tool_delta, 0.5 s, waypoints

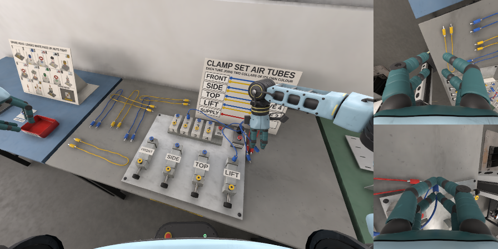R 287 512 298, 12 87 -48, -32 -43 -85, 0, tips 19 -3 132, 19 7 132, -19 6 132, -19 -5 132. L -552 376 304, 12 99 -8, 55 0 83, 25, tips 19 20 131, 19 -20 131, -19 -20 131, -19 20 131. Base. Head -1 52. Camera 611, 0 79 62, 100 0 0

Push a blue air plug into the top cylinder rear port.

R451568421525473479500t500514493i500478488m500478488r500522488 L500499500500500500500t500500500i500500501m500500501r500500501 B500500500
